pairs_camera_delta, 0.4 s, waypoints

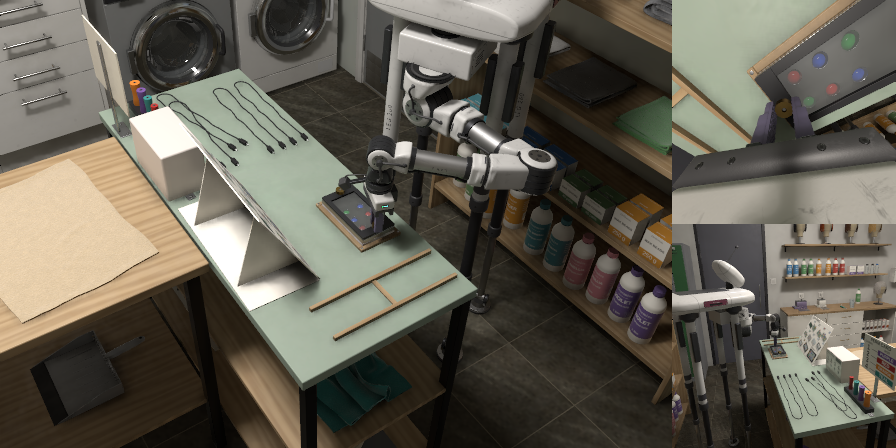R 103 -1 1830, -1 73 68, -23 -66 71, 22. Base. Camera 1287, 2 -74 -68

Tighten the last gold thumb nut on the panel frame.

position x=+0 y=+0 z=+0 rotation rx=+0.0 ry=-0.1 rz=-0.1 grip=+15 | base forward=+0 left=+0 turn_left=+0.0
